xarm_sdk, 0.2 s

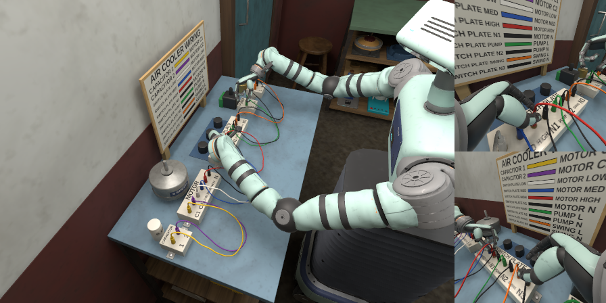R 638 -202 900, -20 69 -69, 96 27 0, 12, tips 12 22 104, 13 56 105, 5 37 62. L 653 -26 839, -20 -69 -69, -96 28 0, 0, tips 13 -30 104, 14 -47 105, 5 -37 62. Base. Camera 359 671 1581, 26 -63 -74, -93 -36 -2
right.set_servo_cartesian([638.1, -202.2, 899.6, 180.0, -46.1, 105.8])
right.set_gripper_position(124)
right.move_thumb(12.2, 22.2, 104.2)
right.move_index(12.9, 56.4, 105.3)
right.move_middle(5.3, 36.7, 62.3)
left.set_servo_cartesian([652.6, -26.3, 838.8, 179.9, -46.0, -105.9])
left.set_gripper_position(0)
left.move_thumb(13.1, -29.9, 104.3)
left.move_index(13.9, -47.5, 105.4)
left.move_middle(5.2, -36.7, 62.5)
base.move(0.0, 0.0, 0.0)

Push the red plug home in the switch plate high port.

right.set_servo_cartesian([638.2, -202.2, 899.5, 180.0, -46.2, 105.8])
right.set_gripper_position(125)
right.move_thumb(12.5, 22.5, 104.1)
right.move_index(12.8, 56.1, 105.3)
right.move_middle(5.3, 36.8, 62.1)
left.set_servo_cartesian([652.8, -26.1, 834.9, 179.9, -46.0, -105.9])
left.set_gripper_position(3)
left.move_thumb(13.1, -30.9, 104.3)
left.move_index(13.9, -42.5, 105.4)
left.move_middle(4.7, -36.2, 61.9)
base.move(0.1, -0.3, 0.0)
